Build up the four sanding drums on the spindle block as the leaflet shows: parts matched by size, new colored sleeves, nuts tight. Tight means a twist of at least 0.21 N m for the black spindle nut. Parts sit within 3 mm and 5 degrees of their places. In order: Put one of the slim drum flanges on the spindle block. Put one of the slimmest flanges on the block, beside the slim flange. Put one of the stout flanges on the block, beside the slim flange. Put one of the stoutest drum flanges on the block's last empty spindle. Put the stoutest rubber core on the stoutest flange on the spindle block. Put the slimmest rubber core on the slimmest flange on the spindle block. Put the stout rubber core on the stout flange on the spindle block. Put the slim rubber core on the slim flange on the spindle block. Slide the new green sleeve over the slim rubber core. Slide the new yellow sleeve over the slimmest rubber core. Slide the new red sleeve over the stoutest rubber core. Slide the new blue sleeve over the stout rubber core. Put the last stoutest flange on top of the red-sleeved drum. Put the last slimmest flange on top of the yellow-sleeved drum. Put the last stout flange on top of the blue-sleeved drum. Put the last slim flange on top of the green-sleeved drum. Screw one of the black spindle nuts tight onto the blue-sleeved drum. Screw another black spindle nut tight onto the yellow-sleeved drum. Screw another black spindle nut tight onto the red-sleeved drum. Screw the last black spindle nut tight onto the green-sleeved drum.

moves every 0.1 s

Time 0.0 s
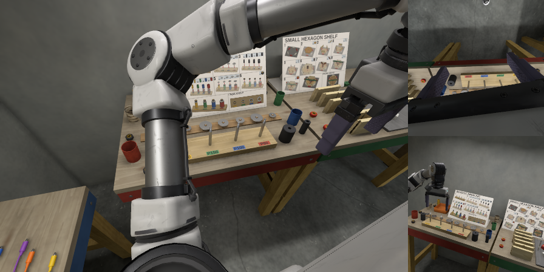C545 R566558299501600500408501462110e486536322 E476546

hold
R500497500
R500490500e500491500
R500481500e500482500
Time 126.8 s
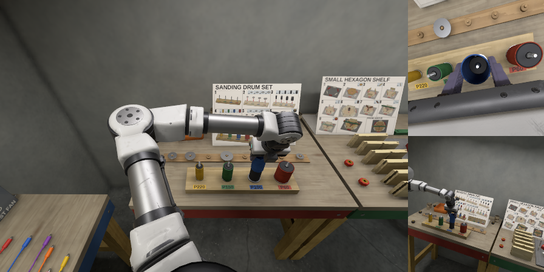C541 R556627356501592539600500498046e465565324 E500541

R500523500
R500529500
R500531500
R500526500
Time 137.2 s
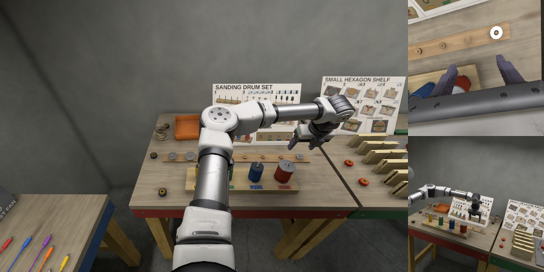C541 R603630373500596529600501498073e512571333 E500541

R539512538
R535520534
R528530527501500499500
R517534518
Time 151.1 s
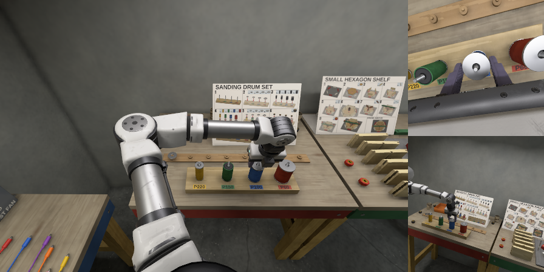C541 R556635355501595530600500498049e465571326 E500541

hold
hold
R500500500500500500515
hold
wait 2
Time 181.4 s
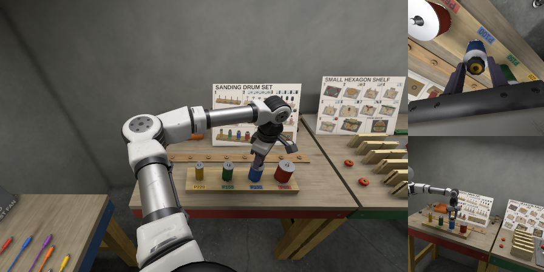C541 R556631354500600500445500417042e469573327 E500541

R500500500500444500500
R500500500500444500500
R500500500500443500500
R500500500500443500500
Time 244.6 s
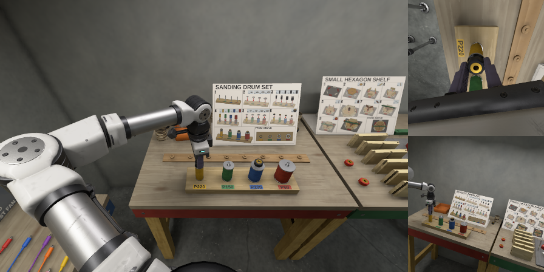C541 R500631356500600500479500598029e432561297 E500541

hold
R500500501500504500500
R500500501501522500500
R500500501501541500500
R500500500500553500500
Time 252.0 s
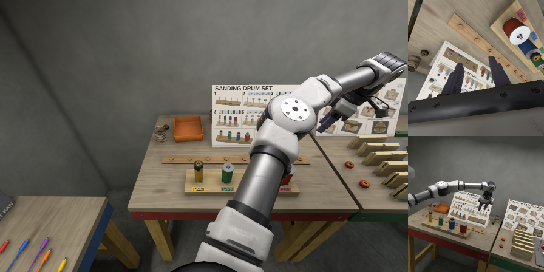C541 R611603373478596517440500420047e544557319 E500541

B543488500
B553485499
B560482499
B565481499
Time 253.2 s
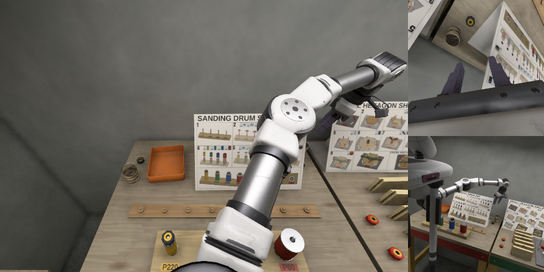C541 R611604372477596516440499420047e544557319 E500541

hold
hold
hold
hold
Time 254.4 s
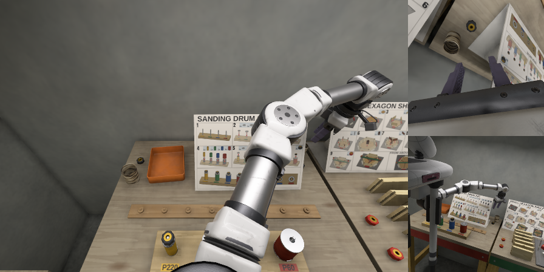C541 R611619373477596516440500420047e543562322 E500541

R502559501
R501557501
R501553501
R501542500
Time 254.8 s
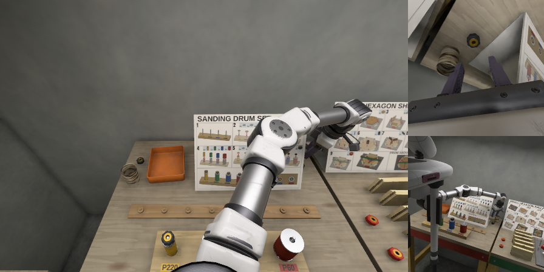C541 R611641373477596516440499420047e543573324 E500541

R500529500
R500514500
hold
hold
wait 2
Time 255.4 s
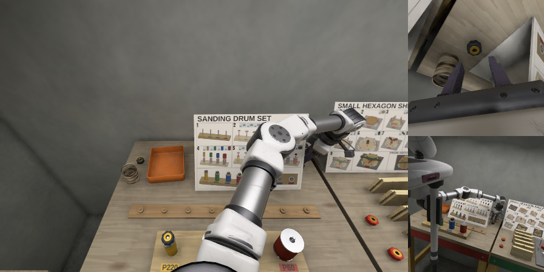C541 R611646373478596517440500420047e543577324 E500541

hold
hold
R500499499
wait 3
R501506500
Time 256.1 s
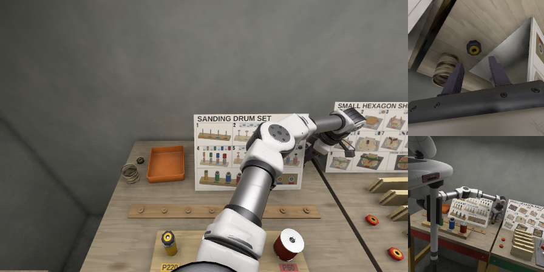C541 R611646373478596517440500420047e543577324 E500541

R501513500
R502522500
R501525500
R501523500
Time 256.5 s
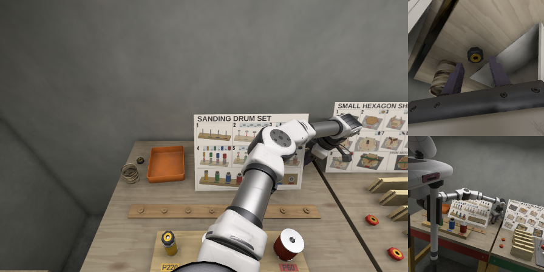C541 R612653372477596516440499420047e545581324 E500541

R500516501
R500509500
hold
hold
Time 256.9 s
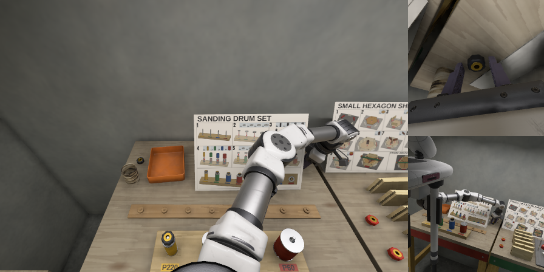C541 R612658373477596517440500420047e545583323 E500541

hold
R500500500500500499460
R500500500500500499460
R500500500500500500460
hold
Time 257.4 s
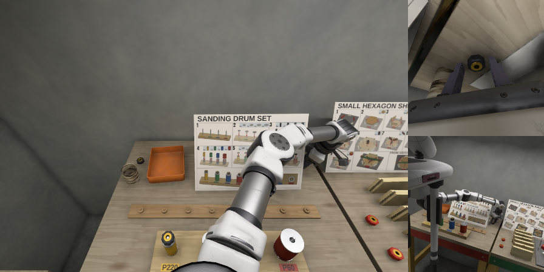C541 R612658373478596517440500420043e545583324 E500541

R500500500500500500460
R500500500500500500470
hold
hold
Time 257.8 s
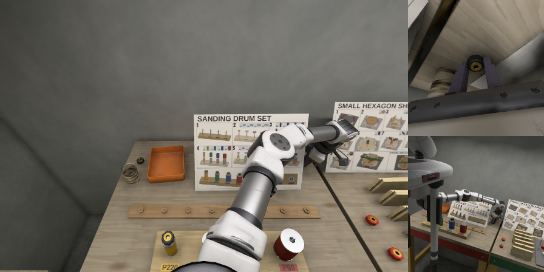C541 R612658373478596517440500420029e545583323 E500541

R500496500
R500488500
R500474500
R500460499
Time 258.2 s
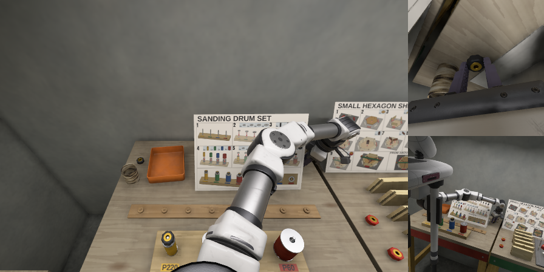C541 R612653373478596517440500420029e544581324 E500541

R498451494500495500500
R497448486500486500500
R494455477500476501500
R493468470499469501500
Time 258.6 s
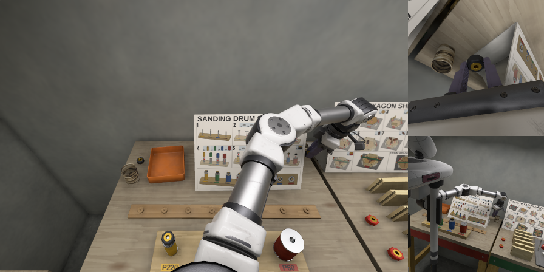C541 R611634368476596513455501411029e542570324 E500541

R492482465499465501500
R492492464499463501500
R493497465500464501500
R493499466500466501500
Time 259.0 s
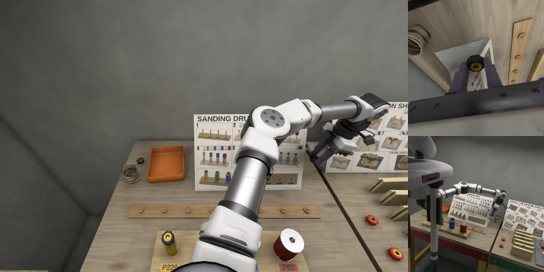C541 R607629354472596500502500400029e537567326 E500541

R495500471499471500500
R496500479499478500500
R498501488499486500500
R499501494
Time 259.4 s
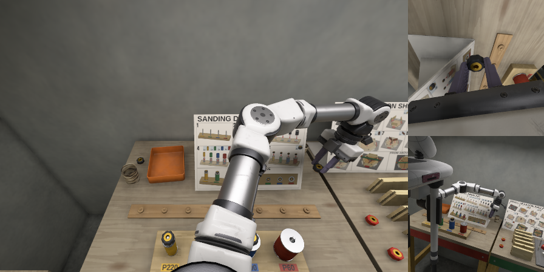C541 R606629345474596491534500406029e533567327 E500541

hold
hold
hold
B498502500
B494507500
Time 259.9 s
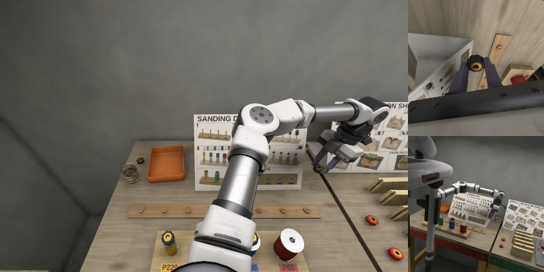C541 R605629345474596490535500406029e533567327 E500541

B489515500
B483524500
B478531501
R499499500 B474537501
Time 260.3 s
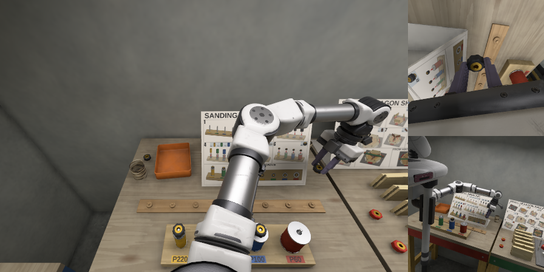C541 R605629344474596490535500406029e531567326 E500541

B471540501
B470542500
B470541501
B472540501
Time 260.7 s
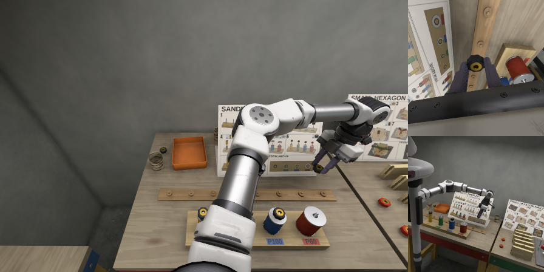C541 R605629345474596490535500406029e531567326 E500541

B475536501
B479530500
B484522500
B489514500
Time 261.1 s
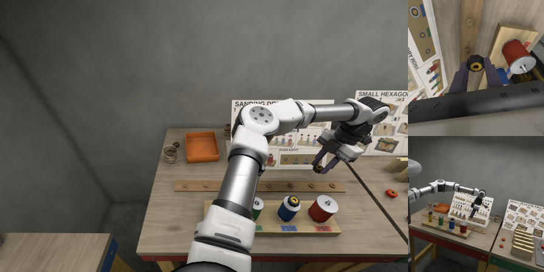C541 R606628345474596490535500406029e532567327 E500541

B495506500
hold
hold
hold
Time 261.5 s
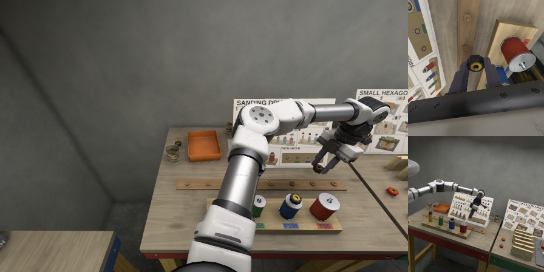C541 R605629345474596490535500406029e533567327 E500541

hold
hold
hold
R500498495500495500500
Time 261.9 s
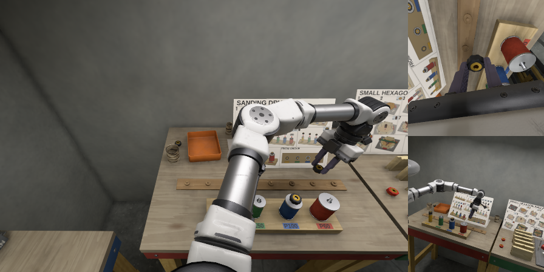C541 R605629345474596490535500406029e533567327 E500541

R499494489500489500500
R497489481500481500500
R496486475500474500500
R496483470500469500500
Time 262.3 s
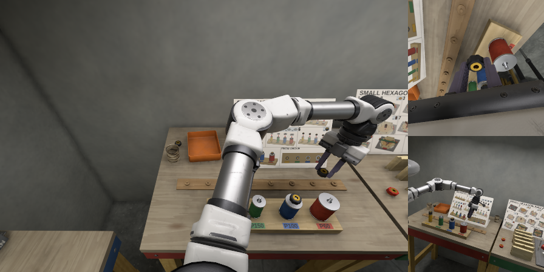C541 R604624336478596484560500420029e529564328 E500541

R496482468500467501500
R497482467500466501500
R497485467500466501500
R497494469499467500500
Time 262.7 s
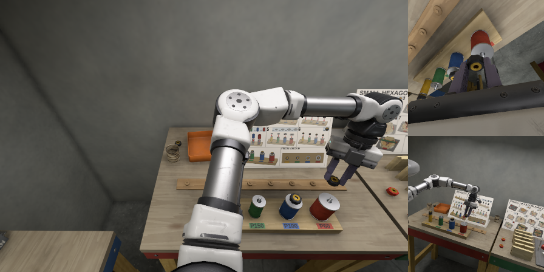C541 R603618325486596477587501451029e521559329 E500541

R497505473499471500500
R498514483499481500500
R499517492500491500500
R500512498500497500500
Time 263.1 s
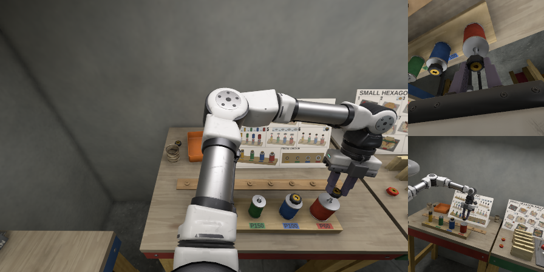C541 R602623317494596473597500478029e515558330 E500541

hold
hold
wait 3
R500500501
hold
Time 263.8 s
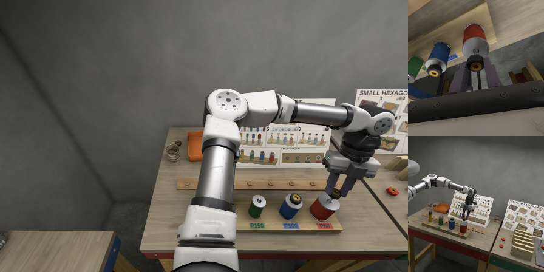C541 R602623317494596473598500478029e515559330 E500541

hold
hold
R501504498
R501508495
R501511496
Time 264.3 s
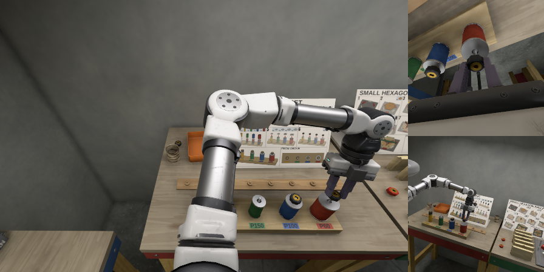C541 R602625316494596473598500478029e515559330 E500541

R500511498
R500511500
R500511500
R500507500
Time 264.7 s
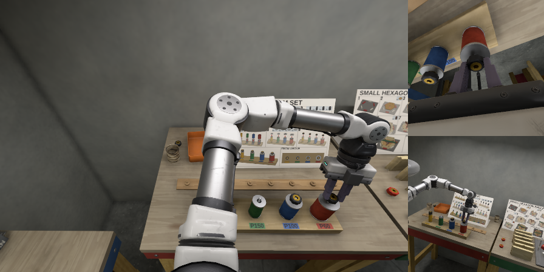C541 R603629316494596473598500478029e516561331 E500541

hold
hold
R500504499500500500513
hold
hold
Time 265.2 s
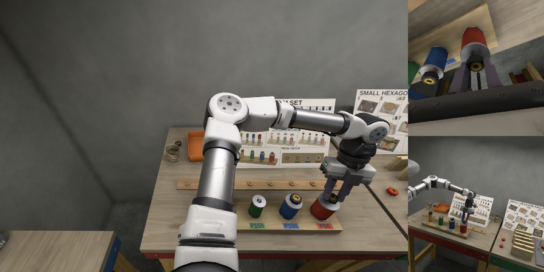C541 R603629317494596473598500478029e516562331 E500541

hold
hold
hold
R500500500501497500500
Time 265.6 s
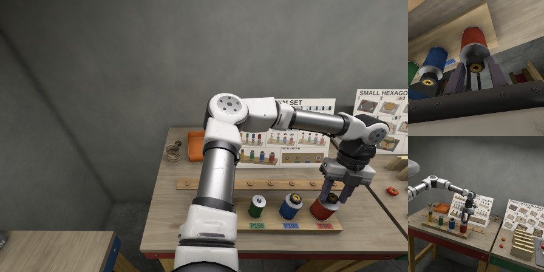C541 R602630316494596473598500478042e516562331 E500541

R500500500502493501500
R500501500505486501500
R501502500508479502500
R501502501510473502500
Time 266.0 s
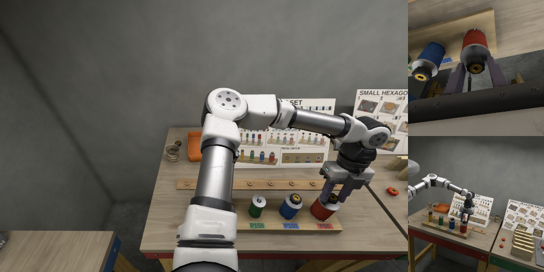C541 R603631316497598478600502496042e514558330 E500541

R501502501511470502500e497482495
R499502501511469502500e497490497
R499502500511470502500e500497499
R500501501509475502500e501503501
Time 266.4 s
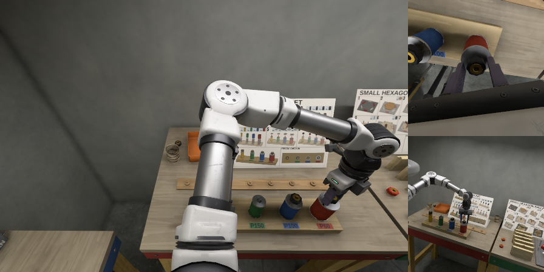C541 R603631317501600495591501541042e513554329 E500541

R500501501507481502500e503503501
R500501501504488501500
hold
hold
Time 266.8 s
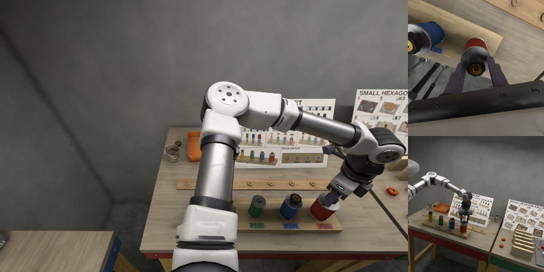C541 R603632317500600500584500554042e514554329 E500541

hold
R500500500500500500460
R500500500500500500460
R500500500500500500460
hold
R500500500500500500471
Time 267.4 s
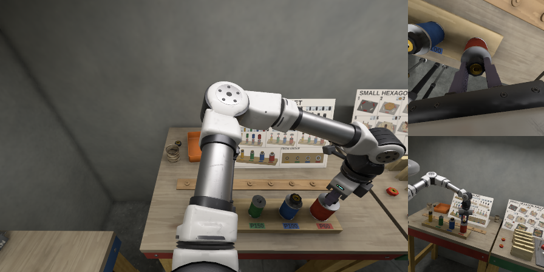C541 R603632317500600500584500554029e514554329 E500541

hold
R500500500500512500500
R500500500500533500500
R500500500500550500500
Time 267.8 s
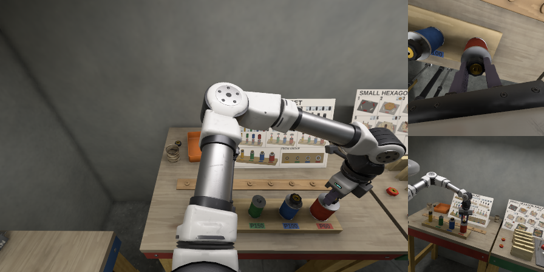C541 R603632317500600500593500537029e514555329 E500541

R500500500500556500500
R500500500500557500500
R500500500500557500500
R500500500500557500500
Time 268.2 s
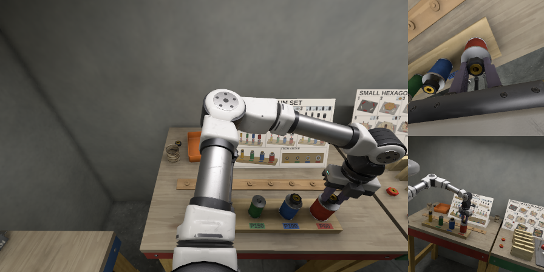C541 R603632317500600500592500461029e514560331 E500541

R500500500499557500500
R500500500499557500500
R500500500499557500500
R500500500499557500500
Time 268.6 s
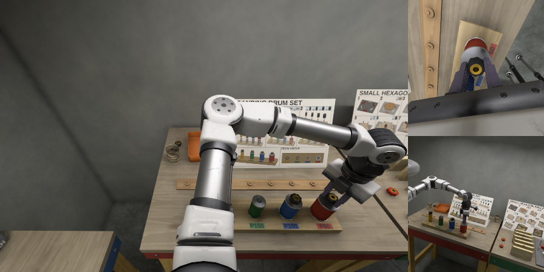C541 R603632317500600501537501407029e513564332 E500541

R500500500499557500500
R500500500499557500500
R500500500499557500500
R500500500499557500500
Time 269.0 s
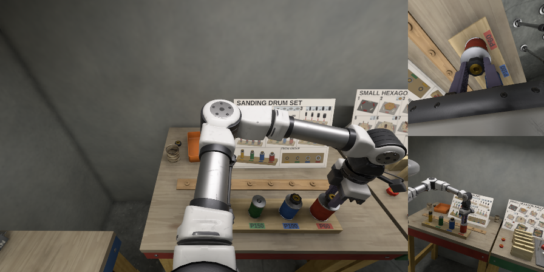C541 R603632317500600501470501405029e513567332 E500541

R500500500499557500500
R500500500499557500500
R500500500499557500500
R500500500499557501500
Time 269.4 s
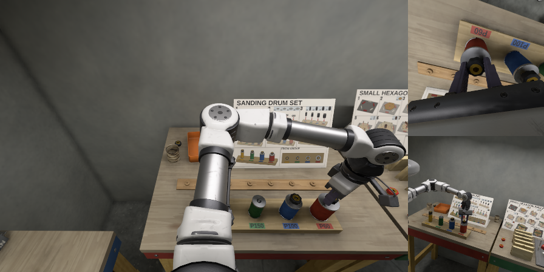C541 R603632317501600501407501463029e513570333 E500541

R500499500499557501500
R500499500499557501500
R500499500499557500500
R500499500500557500500
